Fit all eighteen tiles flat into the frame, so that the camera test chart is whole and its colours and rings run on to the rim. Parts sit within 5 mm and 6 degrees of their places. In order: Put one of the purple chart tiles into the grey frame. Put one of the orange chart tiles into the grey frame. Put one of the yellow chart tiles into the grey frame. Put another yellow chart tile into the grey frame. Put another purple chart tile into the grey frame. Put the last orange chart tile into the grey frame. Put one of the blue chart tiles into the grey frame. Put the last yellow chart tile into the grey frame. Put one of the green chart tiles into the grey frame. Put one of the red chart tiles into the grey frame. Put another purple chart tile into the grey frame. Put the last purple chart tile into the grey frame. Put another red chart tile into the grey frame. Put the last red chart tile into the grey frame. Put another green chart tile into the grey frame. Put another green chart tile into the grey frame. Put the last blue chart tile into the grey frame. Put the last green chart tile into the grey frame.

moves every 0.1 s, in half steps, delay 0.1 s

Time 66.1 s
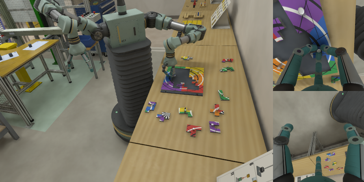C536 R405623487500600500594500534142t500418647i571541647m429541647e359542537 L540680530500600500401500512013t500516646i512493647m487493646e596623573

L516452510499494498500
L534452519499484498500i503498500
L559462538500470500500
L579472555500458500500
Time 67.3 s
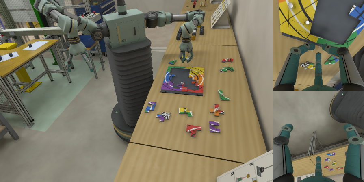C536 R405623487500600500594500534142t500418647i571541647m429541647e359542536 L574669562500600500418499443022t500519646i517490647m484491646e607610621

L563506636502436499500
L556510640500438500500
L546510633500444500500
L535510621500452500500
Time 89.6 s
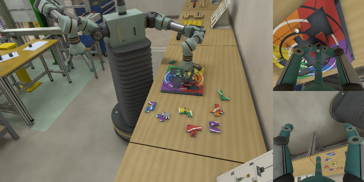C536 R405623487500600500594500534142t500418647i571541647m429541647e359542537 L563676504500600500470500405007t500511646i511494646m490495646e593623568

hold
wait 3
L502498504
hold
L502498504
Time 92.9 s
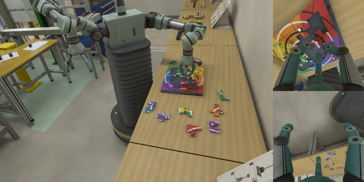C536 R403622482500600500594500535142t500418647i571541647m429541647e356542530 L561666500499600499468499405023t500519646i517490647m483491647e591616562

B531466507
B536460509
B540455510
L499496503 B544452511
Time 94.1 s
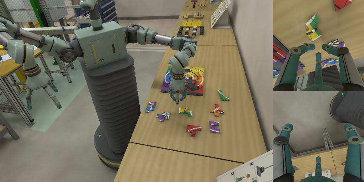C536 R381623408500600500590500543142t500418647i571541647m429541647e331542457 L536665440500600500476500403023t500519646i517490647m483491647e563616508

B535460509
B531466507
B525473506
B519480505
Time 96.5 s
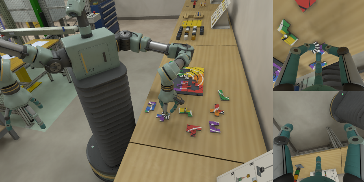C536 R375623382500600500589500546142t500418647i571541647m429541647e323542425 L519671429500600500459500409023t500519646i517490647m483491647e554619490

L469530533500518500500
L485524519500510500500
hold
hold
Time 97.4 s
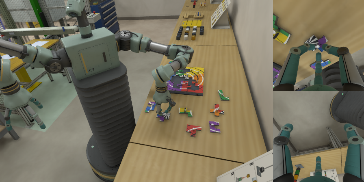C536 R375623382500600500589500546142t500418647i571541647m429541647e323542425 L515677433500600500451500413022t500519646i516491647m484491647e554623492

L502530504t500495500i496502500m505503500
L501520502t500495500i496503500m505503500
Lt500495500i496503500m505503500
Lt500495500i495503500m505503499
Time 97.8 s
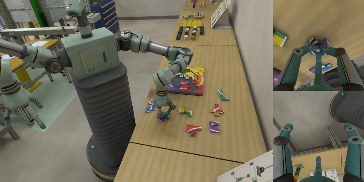C536 R375623382500600500589500546142t500418647i571541647m429541647e323542425 L515682433500600500451500413010t500512647i512493647m489494648e554625492

L499498503t500498499i497501498m504502498
Lt500495497i492504495m509505494
L499496503t500491494i487507491m514508491
L499486503t500490494i486508491m515508490
L500470504m514508491
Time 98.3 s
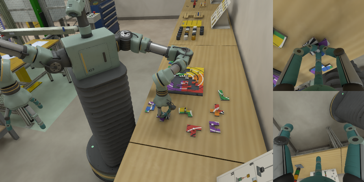C536 R375623382500600500589500546142t500418647i571541647m429541647e323542425 L515682433500600500451500413007t500511646i511494646m490495647e554625492

L507452519i487507492
L516440537
L531442567
L542452593501498502500
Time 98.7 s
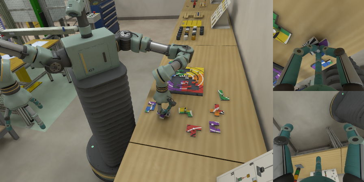C536 R375623382500600500589500546142t500418647i571541647m429541647e323542425 L516676435500600500451500413007t500511646i511494646m491495646e555622494

L553468616
L558478630
L561486637500498500500
L562490639
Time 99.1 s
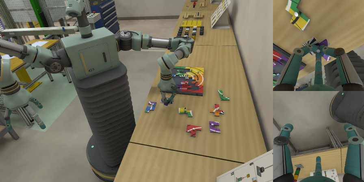C536 R375623382500600500589500546142t500418647i571541647m429541647e323542425 L526669456500600500452500412007t500511646i511494646m491495646e560614521

L562492639
L561496637502498499500
L561498637
L561502637
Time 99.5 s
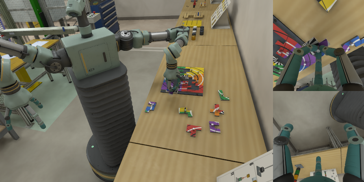C536 R375623382500600500589500546142t500418647i571541647m429541647e323542425 L535668476500600499453499412007t500511646i511494646m491495646e558609543

L561504637500498500500
L559508638
L557510633500498500500
L553510621502498499500
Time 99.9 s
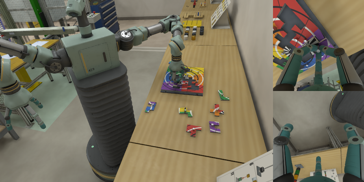C536 R375623382500600500589500546142t500418647i571541647m429541647e323542425 L547670502500600500454500411007t500511646i511494646m491495646e544594573

L544508597
L534506573
L520508546
L509508527
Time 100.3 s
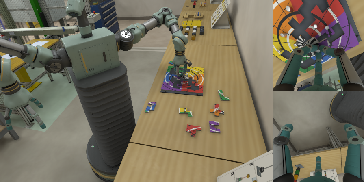C536 R375623382500600500589500546142t500418647i571541647m429541647e323542425 L554671517500600500454500411007t500511646i511494646m491495646e537589581

L501506511
hold
L498500501
L498498501
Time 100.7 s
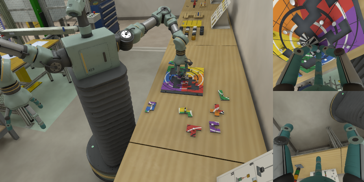C536 R375623382500600500589500546142t500418647i571541647m429541647e323542425 L555673520500600500455500411007t500511646i511494646m491495646e536588583

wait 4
L497496499
hold
hold
hold
L496500500498494501500
L496506500498490501500
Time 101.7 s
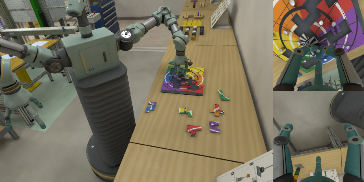C536 R375623382500600500589500546142t500418647i571541647m429541647e323542425 L555673520500600501455501411007t500511646i511494646m491495646e536588582

L496520500
L497534499
L498536501
L498528501
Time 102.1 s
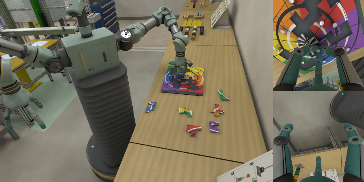C536 R375623382500600500589500546142t500418647i571541647m429541647e323542425 L555676520500600500458500409007t500511646i511494646m491495646e537589582

L501518502499498498500
L501510502
hold
L500500500500498500500
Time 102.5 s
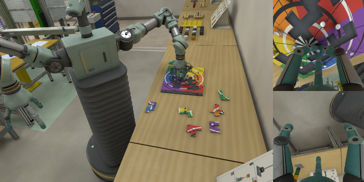C536 R375623382500600500589500546142t500418647i571541647m429541647e323542425 L555680519500600500459500409007t500511646i511494646m491495646e538590581

hold
hold
hold
Lt500493497i490505495m510506495
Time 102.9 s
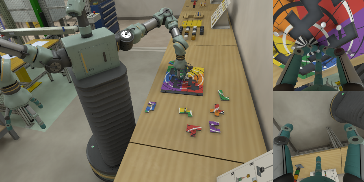C536 R375623382500600500589500546142t500418647i571541647m429541647e323542425 L555680519500600500460500408008t500512646i511494646m490495647e538590580

L498500501t500498499i496502498m503502498
Lt500501500i501500500m499500500
L498498501t500502500i502499500m498499500
L498482501t500503500i503498500m497498500e495504507
L499464498t500504500i503498500m497498500
L502450486500498500500t500505500i504497500m495497500
L504450467500496500500i503498500
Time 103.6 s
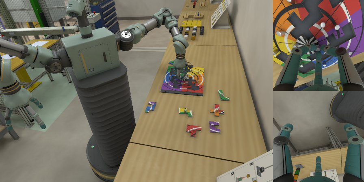C536 R375623382500600500589500546142t500418647i571541647m429541647e323542425 L555677519500600500460500408015t500516646i514492646m487493647e537591581

L509462433500494500500
L515474403500492500500
L520484378500490500500
L523486366500488500500
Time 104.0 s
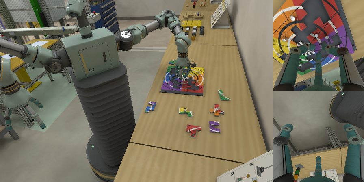C536 R375623382500600500589500546142t500418647i571541647m429541647e323542425 L557671507500600500463500407022t500519646i517491646m484491647e542593576

L524486359500486500500
L523486357500486500500
L522488355499488498500e552560362
L522492355499488498500
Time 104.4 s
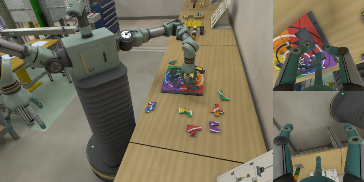C536 R375623382500600500589500546142t500418647i571541647m429541647e323542425 L562670484499600500470500404022t500519646i517491646m483491647e554604556

L523494357499488498500
L523496357500486500500
L523498357500486500500
L523500357499488498500
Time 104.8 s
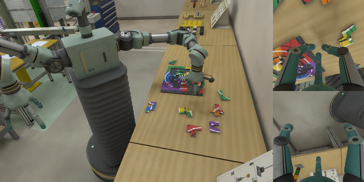C536 R375623382500600500589500546142t500418647i571541647m429541647e323542425 L566669456499600500479500402022t500519646i517491646m483491647e560613526

L523504357499488498500
L523506357499488498500
L523506357499486498500
L522508360499488498500
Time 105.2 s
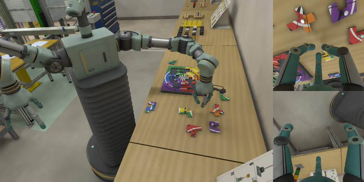C536 R375623382500600500589500546142t500418647i571541647m429541647e323542425 L571670431499600500486500401022t500519646i517491646m483491647e558615500

L521508371499488498500
L519508390498490496500
L515516421498492496500
L508524449
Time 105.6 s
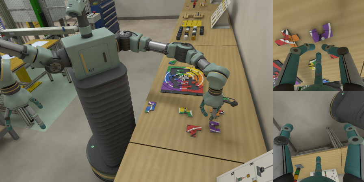C536 R375623382500600500589500546142t500418647i571541647m429541647e323542425 L574672411499600500493500400022t500519646i517491646m483491647e549614477

L505522478
hold
hold
L499498503
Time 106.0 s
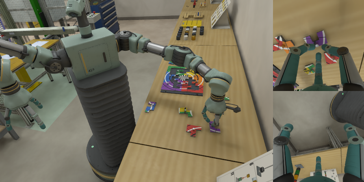C536 R375623382500600500589500546142t500418647i571541647m429541647e323542425 L574675408500600500493500400022t500519646i517491646m483491647e546615473

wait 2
L502506504
L505516506t500497501i497502501m504502500
L506530508t500496501m505502500
L503534505t500496500i496502500m505502500
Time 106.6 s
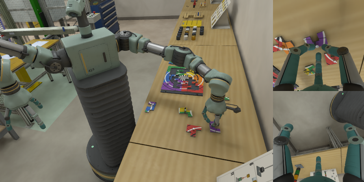C536 R375623382500600500589500546142t500418647i571541647m429541647e323542425 L575677408500600500493500400019t500517647i516491647m485492647e546616473

L500526504t500494500i494503500m505503500
Lt500494500m505503500
L497502504t500495500i495503500m505503500
Lt500498498i496502497m504502497
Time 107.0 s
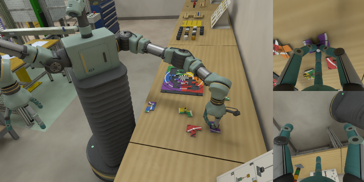C536 R375623382500600500589500546142t500418647i571541647m429541647e323542425 L576681408500600500493500400009t500512648i512493648m490494648e546618473

Lt500494496i490506494m509505494
L499498503t500490494i486508491m513508491
L499486503t500489494i486508491m514508491
L498470505m513508492
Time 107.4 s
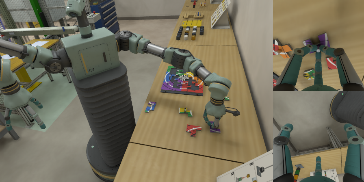C536 R375623382500600500589500546142t500418647i571541647m429541647e323542425 L575682408500600500493500400007t500511646i510494647m491494646e546618473

L492450520
L486440540
L477442574
L467452605501502502500e552496615
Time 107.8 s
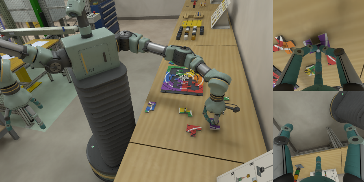C536 R375623382500600500589500546142t500418647i571541647m429541647e323542425 L575675410500600500493500400007t500511646i510494646m491495646e549615477

L458468630501504502500
L453478644
L450486652501504502500
L449490655
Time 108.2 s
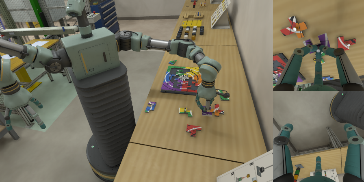C536 R375623382500600500589500546142t500418647i571541647m429541647e323542425 L569669429501600499492500400007t500511646i510494646m491495646e558615500

L448492655501504502500
L447496654
L449500653501504502500
L449502653501504502500
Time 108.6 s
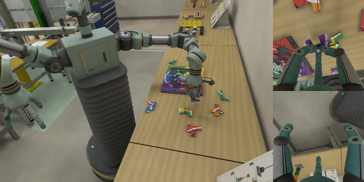C536 R375623382500600500589500546142t500418647i571541647m429541647e323542425 L560668455501600499490499401007t500511646i510494646m491495646e560613526

L449506653501504502500
L449508653501504502500
L451510645
L455510634501504502500
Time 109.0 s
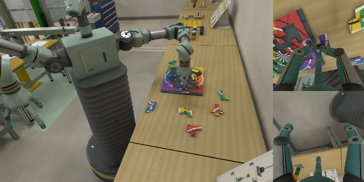C536 R375623382500600500589500546142t500418647i571541647m429541647e323542425 L551670484501600499487499401007t500511646i510494646m491495646e554603557

L462508608
L471506581
L482512549
L491520527
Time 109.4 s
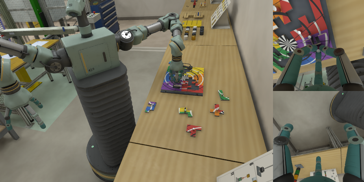C536 R375623382500600500589500546142t500418647i571541647m429541647e323542425 L545671502500600500486500401007t500511646i510494646m491495646e546594571

L496530511
L498532505
L498522501
hold
